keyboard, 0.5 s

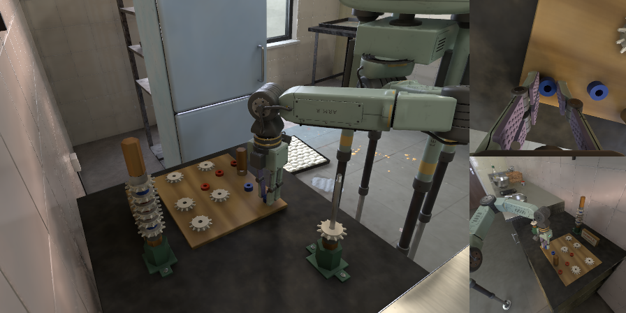R 58 491 633, 0 100 0, -73 0 68, 23. Base. Camera 525, -3 51 86, 100 5 0

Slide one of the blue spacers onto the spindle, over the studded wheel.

> r12 x5
